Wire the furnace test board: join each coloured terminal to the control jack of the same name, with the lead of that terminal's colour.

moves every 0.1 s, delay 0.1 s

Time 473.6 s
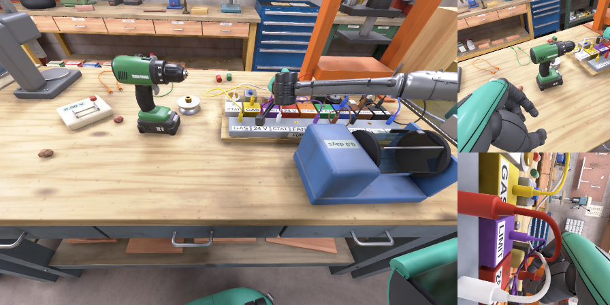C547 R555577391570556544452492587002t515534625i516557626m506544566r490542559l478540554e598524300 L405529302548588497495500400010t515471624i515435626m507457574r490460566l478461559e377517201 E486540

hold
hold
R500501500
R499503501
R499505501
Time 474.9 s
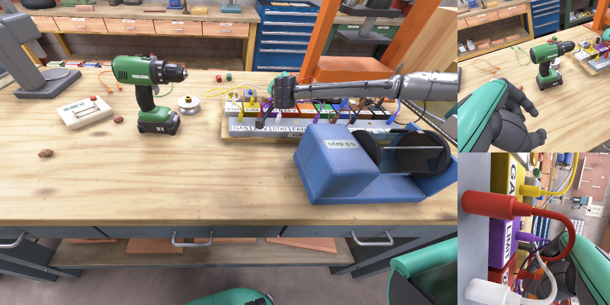C547 R555579392570556544452492587002t515534625i516557626m506544566r490542559l478540554e597523300 L405529302548588497495500400010t515471624i515435626m507457574r490460566l478461559e377517201 E486540

R501500500t500509497i501491497m500500501
R502501501t501514496i502486496m500500499r500500499l501501499
R502503500t501515495i503485495m500500498r500501498
R502506499t501515495m500500497l500501498
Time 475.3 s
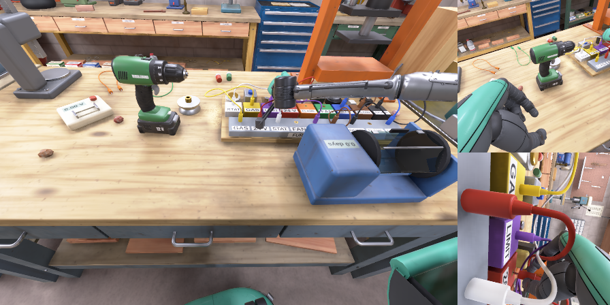C547 R556579392570556544452492587001t515535625i516557626m506544566r490542559l479541553e597524300 L405529302548588497495500400010t515471624i515435626m507457574r490460566l478461559e377517201 E486540

R502508499t501518494i503482493m500501498r500501498
R502509499t502521493i503479491
R502510499t502524491i504476489m500501499l500500499
R503511498t503526490i505473488
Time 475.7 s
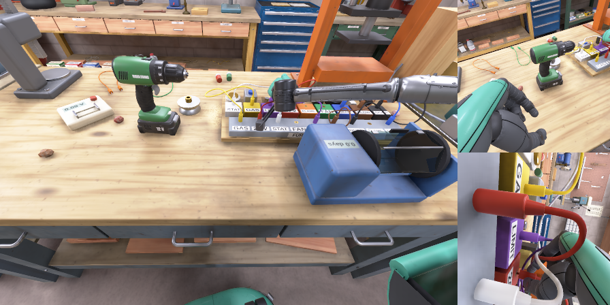C547 R556581392570555545452491587000t514536625i516557626m506545564r490543557l478541552e597525301 L405529302548588497495500400010t515471624i515435626m507457574r490460566l478461559e378517201 E486540

R504512498t504528488i506471486
R505513499
R505512499
R504510499t505527488i506470485
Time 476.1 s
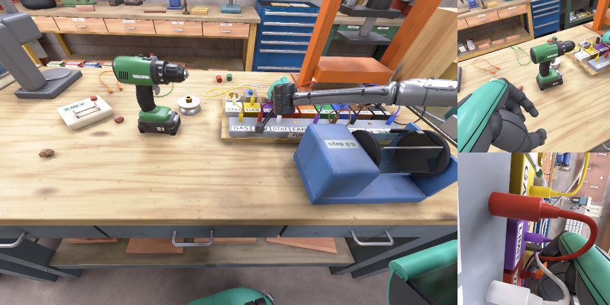C547 R556583391570555545451491587000t513538624i516557626m506545563r490543556l478541551e597525301 L405529302548588498495500400010t515471624i515435626m507457574r490460566l478461559e378517201 E486540

R504507501t505528488i506468485
R503502502
R503499502
R503497503
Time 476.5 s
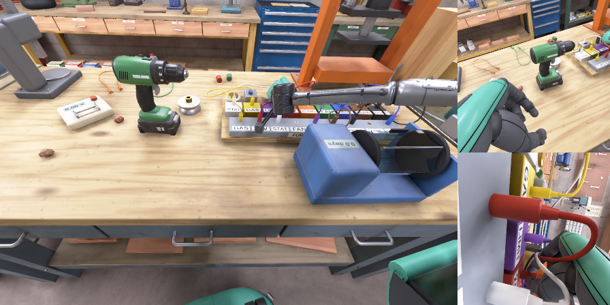C547 R555582391570556545451491587000t514537624i516557627m506545563r490543556l478541551e597525301 L405529302548588497495500400010t515471624i515435626m507457574r490460566l478461559e378517201 E486540

R503497502
hold
R502498501t503525490i504474488
Rt502519493i503480492m500499501l501500501
Rt501516495i502483494m500499502r500499501
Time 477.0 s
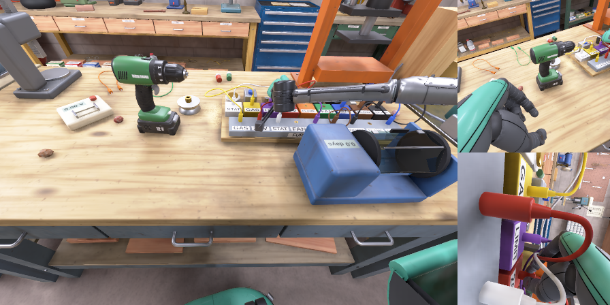C547 R555582392570556544451492587000t515536625i517556626m506545563r490543557l478541551e597525301 L405529302548588497495500400010t515471624i515435626m507457574r490460566l478461559e377517201 E486540

R502499501t501511496i501489495m500499504r500498502l500500501
R502500501t500501498i500500498m500497504r500497504l501498505
Rt500495499i499508499m500500505r500500505l500499504
R501497500t500494500i499509500m500500503r500499504l500499503
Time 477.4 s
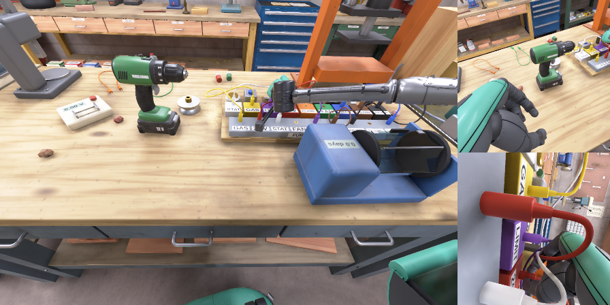C547 R555582392570556544451492587002t515533624i516558625m506543569r490540561l479540555e597525301 L405529302548588497495500400010t515471624i515435626m507457574r490460566l478461559e377517201 E486540

R497490498t500494500i499508500m500500502r500500502l500500502
R492482497t500495500i499507500m500500502r500500502
R489475495m500500502r500500502l500500502
R490470493t500501500m500500502r500500502e500487498
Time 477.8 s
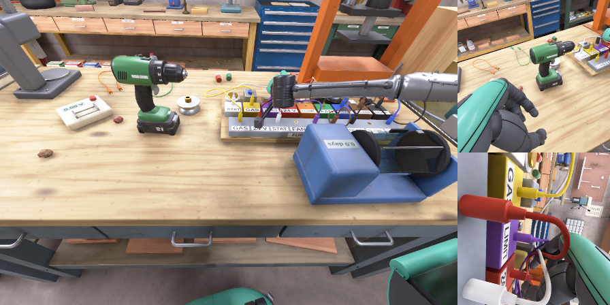C547 R553575390570556544451492587014t515527624i515567625m507543572r490540564l478540558e597523300 L405529302548588497495500400010t515471624i515435626m507457574r490460566l478461559e377517201 E486540

R496463492i500499500m500500502r500500502e503484496
R502456492i500497500m500500502l501500501e507485491
R506451493e510487489
R508450493e509487489
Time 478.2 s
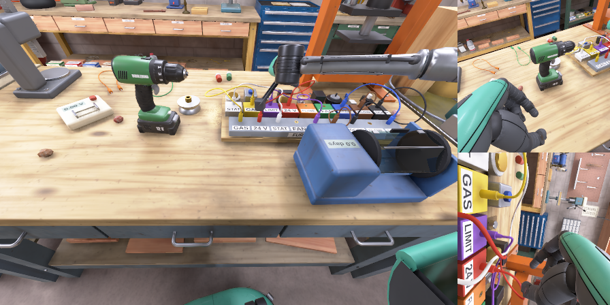C547 R553557387570556544451492587011t515529624i515566625m507543574r490540566l479540559e600517297 L405528302548588497495500400010t515471624i515435626m507457574r490460566l478461559e377517201 E486540

R508448493e509486488
R508450492e506487490
R508452492
R507454493
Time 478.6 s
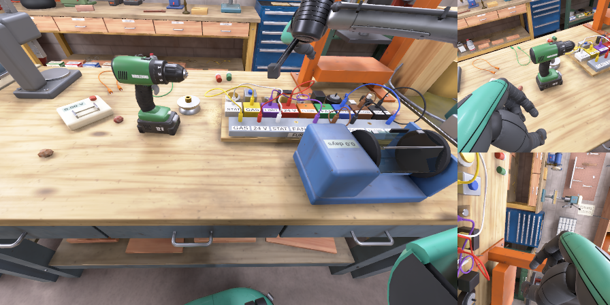C547 R556536384570556544451492587011t515529624i515565625m507543574r490540566l479540559e604511292 L405529302548588497495500400010t515471624i515435626m507457574r490460566l478461559e377517201 E486540

R506464495500501500500
R504474497
R502487499
hold
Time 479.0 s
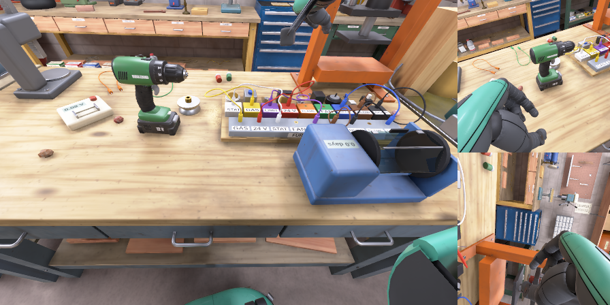C547 R558524382571556544452492587011t515529624i515565625m507543574r490540566l479540559e604509290 L405529302548588497495500400010t515471624i515435626m507457574r490460566l478461559e377517201 E486540

hold
hold
B502505501
B505513503
R497499500 B509524506
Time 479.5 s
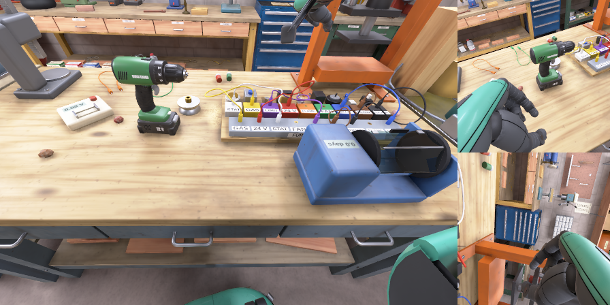C547 R558524382570556544452492587011t515529624i515565625m507543574r490540566l479540559e602509291 L405528302547588497495500400010t515471624i515435626m507457574r490460566l478461559e375517201 E486540

B512534508
B515543510
B518549512
B520555514
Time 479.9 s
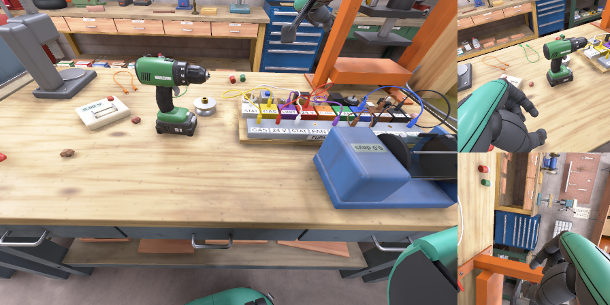C547 R558524382571556544452492587011t515529624i515565625m507543574r490540566l479540559e600509291 L405529302548588497495500400010t515471624i515435626m507457574r490460566l478461559e374517201 E486540

B521559515
B522562515
B523563515
B522563515
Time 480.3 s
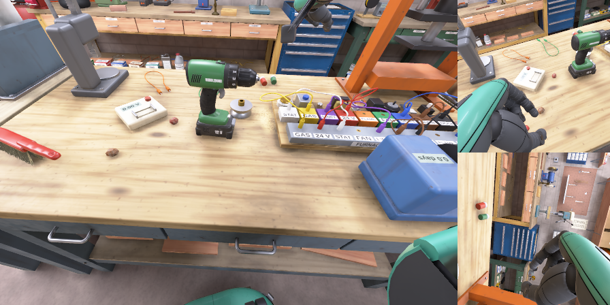C547 R558524382571556544452492587011t515529624i515565625m507543574r490540566l479540559e600509291 L405529302548588497495500400010t515471624i515435626m507457574r490460566l478461559e374517201 E486540

B521561515
B520558514
B519552513
B517545511
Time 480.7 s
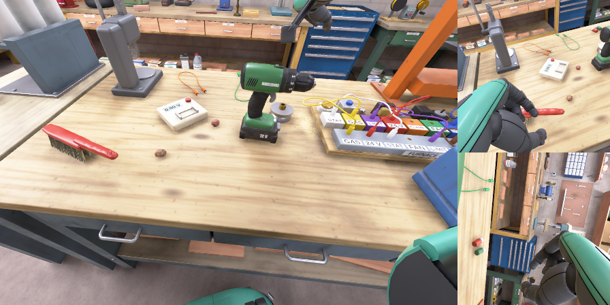C547 R558524382571555544452492587011t515529624i515565625m507543574r490540566l479540559e601509291 L405529302548588497495500400010t515471624i515435626m507457574r490460566l478461559e375517201 E486540

B514537509
B510529507
B507519505
B503510502
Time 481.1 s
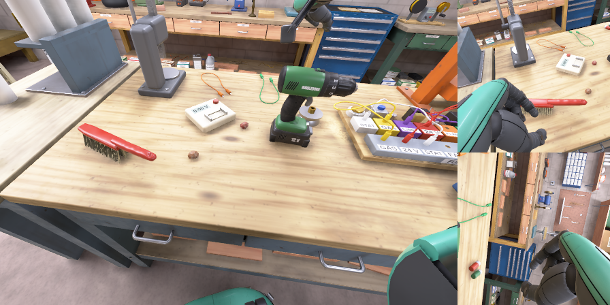C547 R558524382571555544452492587011t515529624i515565625m507543574r490540566l479540559e604509290 L405529302548588497495500400010t515471624i515435626m507457574r490460566l478461559e378517201 E486540

B502505501
B506510503
B511519505
B516529507
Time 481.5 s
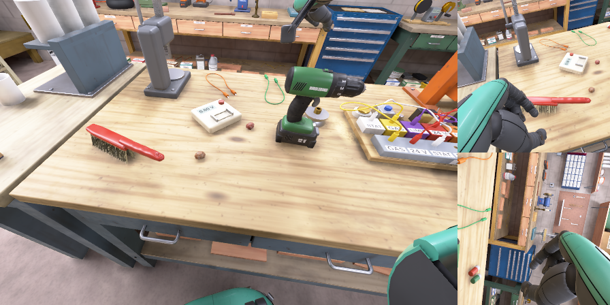C547 R558524382570556544452491587011t515529624i515565625m507543574r490540566l479540559e600509292 L404528302547588498495500400010t515471624i515435626m507457574r490460566l478461559e374518202 E486540

B521537509
B525545512
B527550513
B529554514
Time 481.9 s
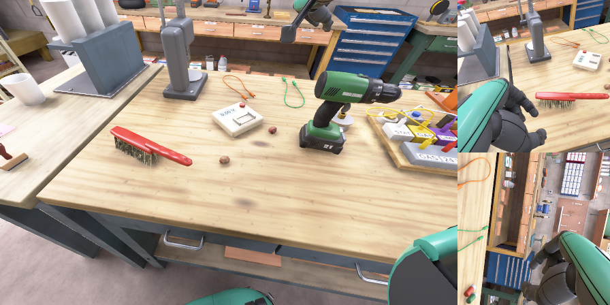C547 R558524382571556544452492587011t515529624i515565625m507543574r490540566l479540559e600509292 L405529302548588497495500400010t515471624i515435626m507457574r490460566l478461559e374517201 E486540

B531557514
B532559515
B533559515
B532558515
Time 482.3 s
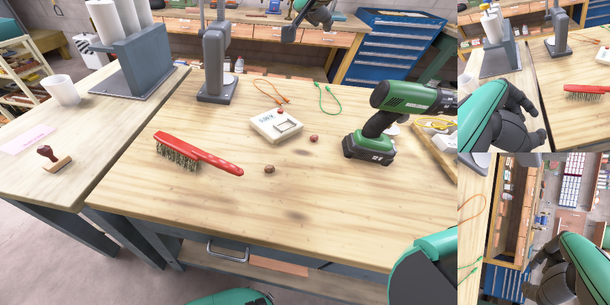C547 R558524382571556544452492587011t515529624i515565625m507543574r490540566l479540559e604509290 L405529302548588497495500400010t515471624i515435626m507457574r490460566l478461559e377517201 E486540

B530555514
B527550513
B524544511
B521537509
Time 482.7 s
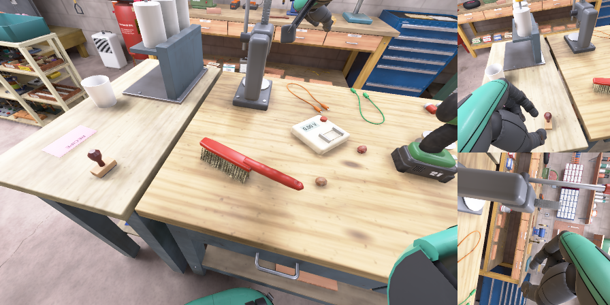C547 R558524382571555544452492587011t515529624i515565625m507543574r490540566l479540559e605509290 L405529302548588497495500400010t515471624i515435626m507457574r490460566l478461559e378517201 E486540

B517530507
B512521505
B506511503
hold
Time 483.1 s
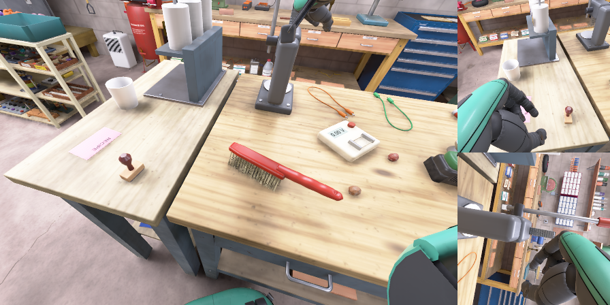C547 R558524382571555544452492587011t515529624i515565625m507543574r490540566l479540559e605509290 L405529302548588497495500400010t515471624i515435626m507457574r490460566l478461559e378517201 E486540

hold
hold
hold
hold
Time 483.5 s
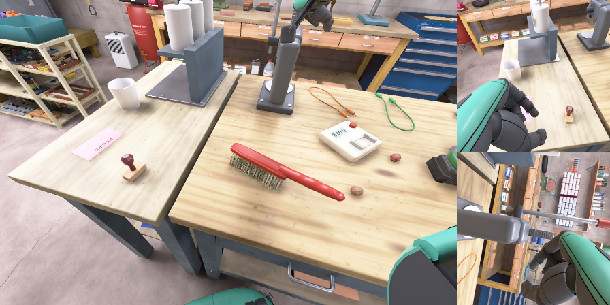C547 R558524382571556544452492587011t515529624i515565625m507543574r490540566l479540559e603509291 L405528302548588497495500400010t515471624i515435626m507457574r490460566l478461559e377517201 E486540

R498500500
hold
hold
hold
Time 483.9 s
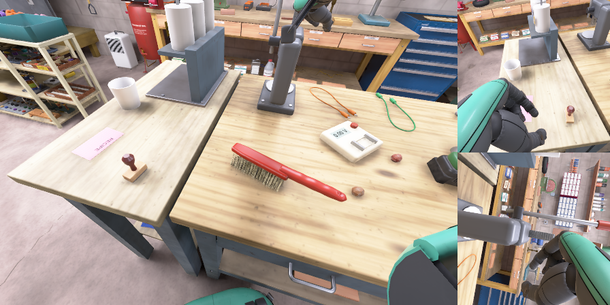C547 R558524382571556544452492587011t515529624i515565625m507543574r490540566l479540559e604509290 L405529302548588497495500400010t515471624i515435626m507457574r490460566l478461559e377517201 E486540

hold
E494499
E473497
E443494
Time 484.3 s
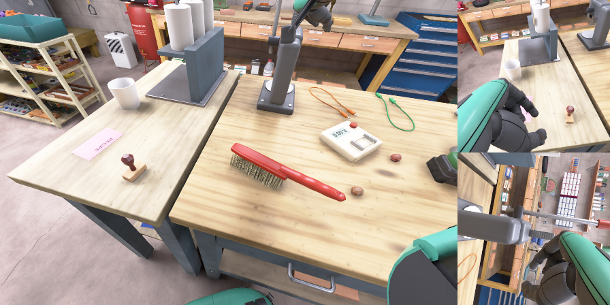C547 R557524382570556544452492587011t515529624i515565625m507543574r490540566l479540559e604509291 L404529302548588498495500400010t515471624i515435626m507457574r490460566l478461559e377517200 E485540

E409491
E381489
E364487
E360486
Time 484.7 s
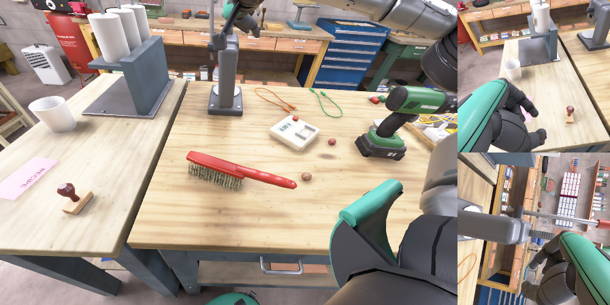C543 R494525392548556568422492562011t515529624i515565625m507543574r490540566l479540559e572510325 L384530258545588516534500406010t515471624i515435626m507457574r490460566l478461559e398519154 E463538

E370487
E393490
E427493
hold
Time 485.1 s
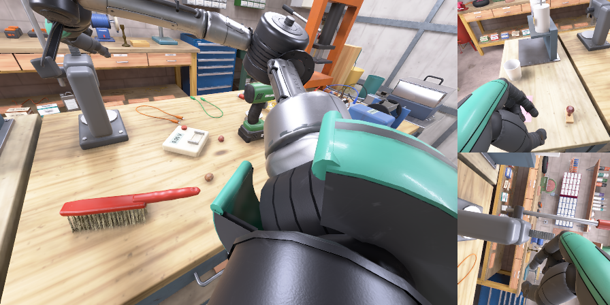C537 R411528364506556583401492513011t515529624i515565625m507543574r490540566l479540559e512512347 L385532193530588537578500437010t515471624i515435626m507457574r490460566l478461559e451521111 E432535

hold
hold
hold
hold
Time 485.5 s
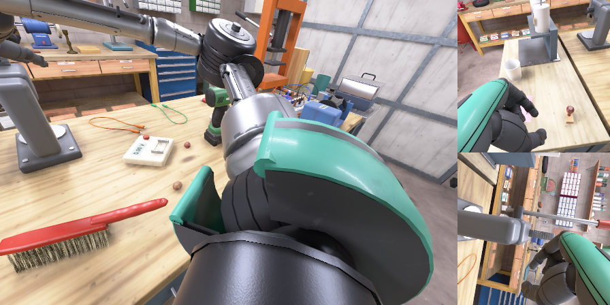C536 R399528355499556583400492504011t515529624i515565625m507543574r490540566l479540559e501513347 L389532182527588540583500444010t515471624i515435626m507457574r490460566l478461559e462521107 E426534

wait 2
Re498505501
Re495514503
Re494519504
Re493522504
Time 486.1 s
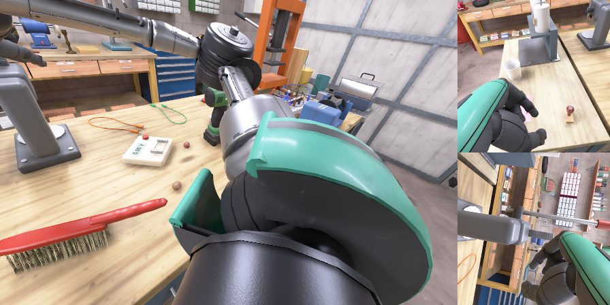C536 R399528355498556583400492503011t515529624i515565625m507543574r490540566l479540559e500518349 L389532182527588540583500444010t515471624i515435626m507457574r490460566l478461559e462521107 E426534

Re492522503
Re492522502 Le500500500
Re490522500
Re492522500
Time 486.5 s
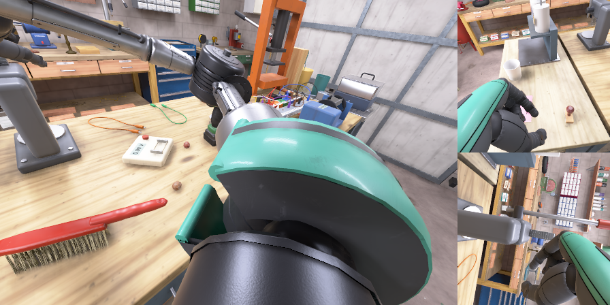C536 R399528355498556583400492503011t515529624i515565625m507543574r490540566l479540559e496527349 L389532182527588540583500444010t515471624i515435626m507457574r490460566l478461559e462521107 E426534

Re491523499
Re489522497
Re489524496
Re489524495
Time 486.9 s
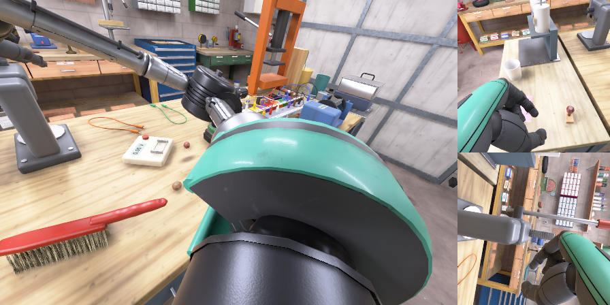C536 R399528355498556583400492503011t515529624i515565625m507543574r490540566l479540559e492537348 L389532182527588540583500444010t515471624i515435626m507457574r490460566l478461559e462521107 E426534

Re487525493
Re486527491
R500499500e484527488
Re484527486
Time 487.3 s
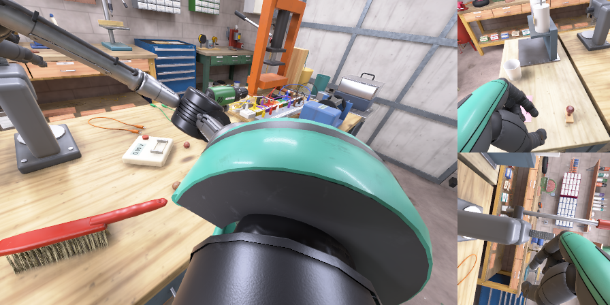C536 R399528355498556583400492503011t515529624i515565625m507543574r490540566l479540559e486549345 L389532182527588540583500444010t515471624i515435626m507457574r490460566l478461559e462521107 E426534

Re483526484
Re488518488
hold
hold
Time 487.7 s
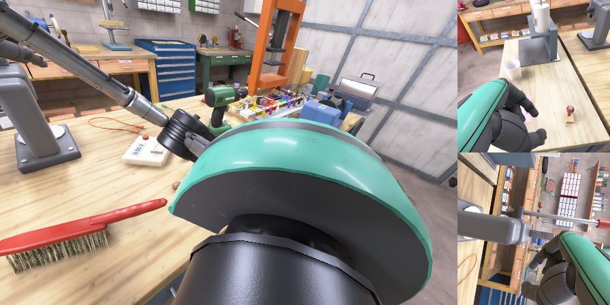C536 R399528355498556583400492503011t515529624i515565625m507543574r490540566l479540559e481556340 L389533182527588540583500444010t515471624i515435626m507457574r490460566l478461559e462521107 E426534

hold
R506504509500503500500t500504500i501495500
R512509519499505499500
R518514529497507499500t500504500i500495500
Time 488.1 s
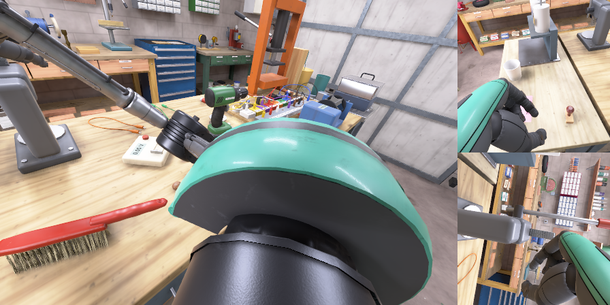C536 R401529358501556583400492506007t515531624i516563625m507543574r490540566l479540559e484557341 L389532182527588540583500444010t515471624i515435626m507457574r490460566l478461559e462521107 E426534

R522517536496509500500t500504500i500495500
R525519540496510500500t500504500i500495500
R525520541496510500500t500504500i501495500
R525520541496510500500t500504500i501495500
